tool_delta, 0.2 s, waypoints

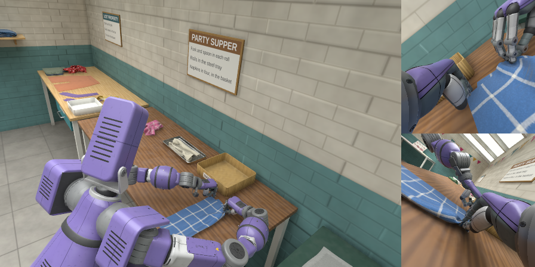R 197 911 921, -27 85 46, -52 -53 67, 0, tips 16 40 125, 22 53 126, 4 50 126, -13 48 122. L 137 924 1036, 30 94 16, -83 34 -44, 0, tips 21 -44 80, 17 -48 125, 6 -44 75, -10 -40 66. Base. Camera 937, 3 46 89, 100 -7 0

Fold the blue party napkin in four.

R499498498500500499519t499488499i499514500m500514500r500516500 L501497491t500500500i500500500m500500500r500500500 B500500500
